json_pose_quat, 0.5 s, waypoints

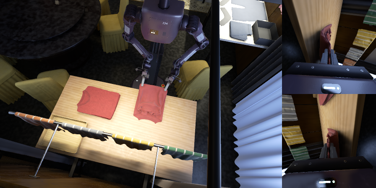R 342 -60 894, 95 -1 -31, -31 0 -95, 8. L 344 164 894, 91 -29 -30, 31 0 95, 8. Base. Camera 1128 28 2265, -45 -5 -89, -20 98 4
{"right": {"position": [0.342, -0.060, 0.894], "rotation": [0.414, -0.569, 0.576, -0.417], "gripper": 0.008}, "left": {"position": [0.344, 0.164, 0.894], "rotation": [0.493, 0.627, 0.506, 0.328], "gripper": 0.008}, "base": [0.000, 0.000, 0.000]}

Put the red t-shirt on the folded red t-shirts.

{"right": {"position": [0.448, -0.071, 1.066], "rotation": [0.354, -0.614, 0.610, -0.354], "gripper": 0.005}, "left": {"position": [0.444, 0.153, 1.065], "rotation": [0.456, 0.660, 0.544, 0.245], "gripper": 0.005}}
